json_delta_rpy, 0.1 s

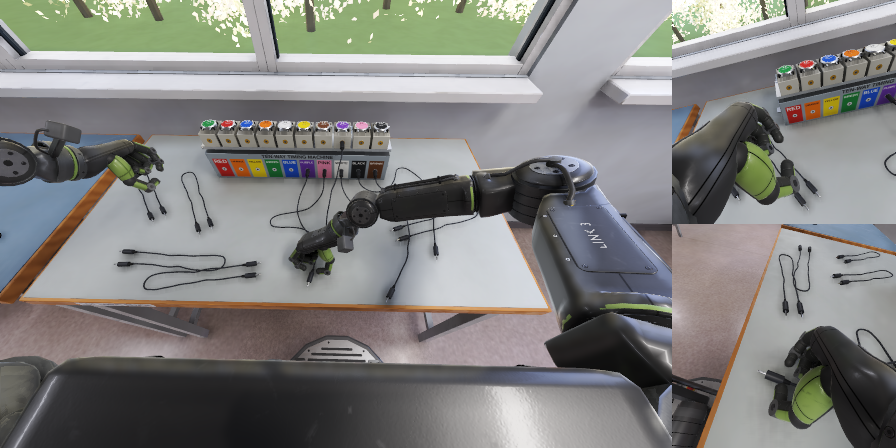R 313 70 17, -42 7 -91, 21 98 -2, 13, tips 17 27 106, 17 67 108, 7 43 74, -10 41 66, -21 39 59. L 465 413 190, 15 -41 -90, -98 -18 -8, 13, tips 17 -27 107, 18 -67 107, 6 -43 74, -10 -40 66, -21 -39 60. Base. Head 1 56. Camera 94 4 558, 56 1 -83, 2 -100 0

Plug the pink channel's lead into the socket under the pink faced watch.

{"right": {"position": {"x": -1.9, "y": 0.4, "z": -1.6}, "grip": 0.14}, "left": {"grip": 0.14}}
